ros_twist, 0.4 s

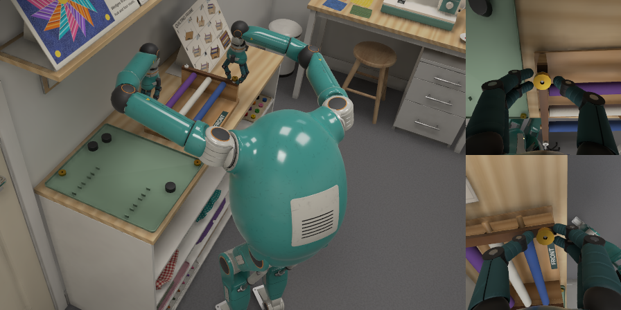R 596 -102 143, 1 1 -100, -81 -58 -1, 30, tips 0 -24 146, 12 23 146, -12 24 147. L 549 286 143, -1 0 -100, 60 -80 0, 31, tips 0 25 146, 12 -24 147, -12 -24 146. Base. Camera -943 758 1403, 62 -36 -70, -43 -90 8

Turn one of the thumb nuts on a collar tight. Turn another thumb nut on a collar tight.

right_twist: {linear: {x: -0.002, y: 0.000, z: 0.001}, angular: {x: 0.00, y: 0.00, z: 1.95}}
right_gripper: {position: 0.031}
right_thumb: {thumb_x: 0.000, thumb_y: 0.000, thumb_z: 0.000}
right_index: {index_x: 0.000, index_y: 0.000, index_z: 0.000}
right_middle: {middle_x: 0.000, middle_y: 0.000, middle_z: 0.000}
left_twist: {linear: {x: 0.001, y: 0.004, z: -0.001}, angular: {x: 0.01, y: -0.01, z: 1.94}}
left_gripper: {position: 0.031}
left_thumb: {thumb_x: 0.000, thumb_y: 0.000, thumb_z: 0.000}
left_index: {index_x: 0.000, index_y: 0.000, index_z: 0.000}
left_middle: {middle_x: 0.000, middle_y: 0.000, middle_z: 0.000}
cmd_vel: {linear: {x: 0.000, y: 0.000}, angular: {z: 0.000}}
